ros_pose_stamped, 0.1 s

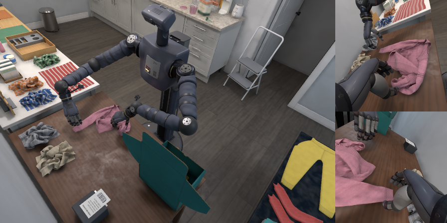R 584 -158 74, -10 3 -99, 30 96 0, 58, tips 15 10 124, 21 83 125, 4 83 126, -13 84 122, -27 86 109. L 410 52 87, -8 -5 -100, -60 80 0, 44, tips 14 -17 124, 21 -76 126, 4 -76 125, -13 -77 122, -28 -78 109. Base. Camera 877 757 1057, -56 -43 -71, -69 72 11
right_pose: {position: {x: 0.5841, y: -0.1579, z: 0.0741}, orientation: {x: -0.149, y: -0.987, z: -0.008, w: 0.052}}
right_gripper: {position: 0.0576}
right_thumb: {thumb_x: 0.0146, thumb_y: 0.0104, thumb_z: 0.1245}
right_index: {index_x: 0.0210, index_y: 0.0830, index_z: 0.1252}
right_middle: {middle_x: 0.0040, middle_y: 0.0830, middle_z: 0.1255}
right_ring: {ring_x: -0.0127, ring_y: 0.0841, ring_z: 0.1217}
right_little: {little_x: -0.0271, little_y: 0.0855, little_z: 0.1088}
left_pose: {position: {x: 0.4104, y: 0.0515, z: 0.0875}, orientation: {x: 0.316, y: -0.948, z: 0.012, w: 0.044}}
left_gripper: {position: 0.0435}
left_thumb: {thumb_x: 0.0144, thumb_y: -0.0174, thumb_z: 0.1244}
left_index: {index_x: 0.0207, index_y: -0.0757, index_z: 0.1257}
left_middle: {middle_x: 0.0039, middle_y: -0.0762, middle_z: 0.1253}
left_ring: {ring_x: -0.0128, ring_y: -0.0765, ring_z: 0.1219}
left_little: {little_x: -0.0277, little_y: -0.0784, little_z: 0.1093}
base: {forward: 0.0000, left: 0.0000, turn_left: 0.000}

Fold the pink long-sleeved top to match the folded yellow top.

right_pose: {position: {x: 0.6025, y: -0.1495, z: 0.0599}, orientation: {x: -0.084, y: -0.995, z: -0.004, w: 0.053}}
right_gripper: {position: 0.0578}
right_thumb: {thumb_x: 0.0147, thumb_y: 0.0102, thumb_z: 0.1244}
right_index: {index_x: 0.0209, index_y: 0.0832, index_z: 0.1252}
right_middle: {middle_x: 0.0040, middle_y: 0.0831, middle_z: 0.1255}
right_ring: {ring_x: -0.0126, ring_y: 0.0835, ring_z: 0.1217}
right_little: {little_x: -0.0270, little_y: 0.0856, little_z: 0.1088}
left_pose: {position: {x: 0.3983, y: 0.0467, z: 0.0753}, orientation: {x: 0.278, y: -0.959, z: 0.015, w: 0.049}}
left_thumb: {thumb_x: 0.0145, thumb_y: -0.0174, thumb_z: 0.1244}
left_index: {index_x: 0.0207, index_y: -0.0759, index_z: 0.1257}
left_middle: {middle_x: 0.0039, middle_y: -0.0759, middle_z: 0.1258}
left_ring: {ring_x: -0.0128, ring_y: -0.0766, ring_z: 0.1218}
left_little: {little_x: -0.0270, little_y: -0.0783, little_z: 0.1089}
